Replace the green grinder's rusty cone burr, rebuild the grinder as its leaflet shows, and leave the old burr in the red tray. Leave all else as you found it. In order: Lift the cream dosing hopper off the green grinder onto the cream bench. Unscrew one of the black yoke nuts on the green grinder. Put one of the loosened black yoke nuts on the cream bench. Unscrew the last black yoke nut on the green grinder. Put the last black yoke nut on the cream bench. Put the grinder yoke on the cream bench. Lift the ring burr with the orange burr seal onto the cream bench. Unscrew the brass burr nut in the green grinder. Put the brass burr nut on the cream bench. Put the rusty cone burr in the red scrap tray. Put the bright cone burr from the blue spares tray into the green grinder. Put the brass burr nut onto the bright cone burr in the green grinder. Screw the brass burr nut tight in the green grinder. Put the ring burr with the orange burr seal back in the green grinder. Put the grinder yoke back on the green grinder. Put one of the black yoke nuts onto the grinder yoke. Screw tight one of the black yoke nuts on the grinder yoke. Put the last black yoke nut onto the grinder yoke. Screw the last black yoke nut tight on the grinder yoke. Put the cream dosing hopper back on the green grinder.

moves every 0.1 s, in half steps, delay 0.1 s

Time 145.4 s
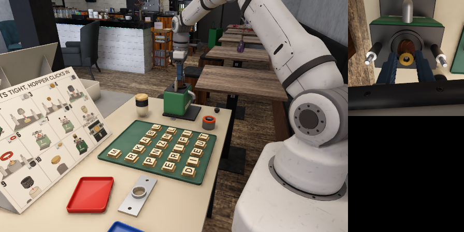C528 R508584503501600500459500409028e545490425

R500498500499572502500
hold
R500500500500504500500
R500500500500494500500
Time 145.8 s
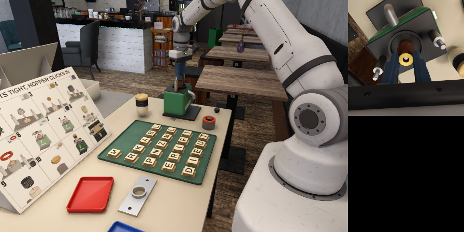C528 R508584503500600500433500426021e545490425

R500500500500456500500
R500500500501410498500
R500500500503388499500
R500500500500386500500
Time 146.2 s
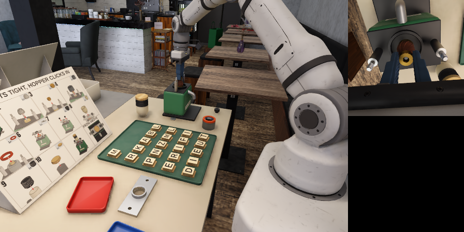C528 R508584503500600500482500402021e545490425

R500500500500386500500
R500500500500384500500
R500500500501384498500
R500500500501384498500
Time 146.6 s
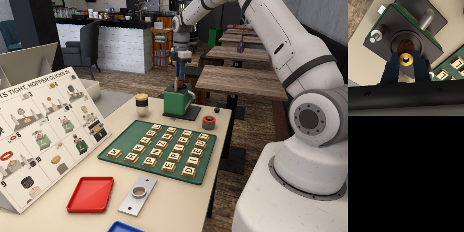C528 R508584503500600500564500423021e545490425

R500500500500384500500
R500500500500386500500
R500500500500386500500
R500500500500384500500
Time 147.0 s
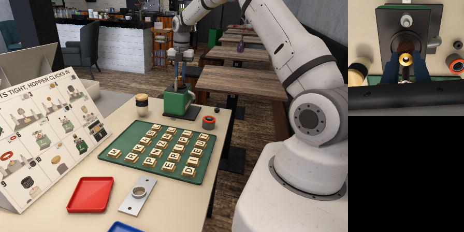C528 R508584503500600500600500499021e545490425

R500500500501384498500
R500500500501384498500
R500500500500384500500
R500500500501384498500
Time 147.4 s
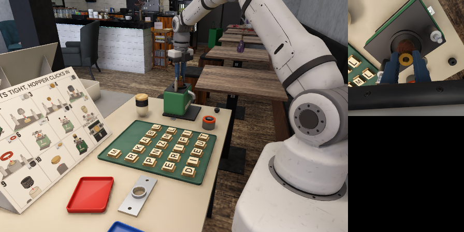C528 R508584503500600500564501577021e545490425

R500500500501386498500
R500500500500386500500
R500500500500384500500
R500500500503384499500
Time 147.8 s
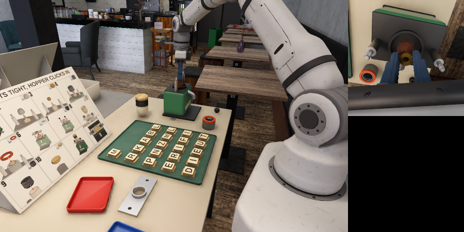C528 R508584503500600499483501599021e545490425

R500500500503384499500
R500500500500384500500
R500500500500384500500
R500500500500384500500
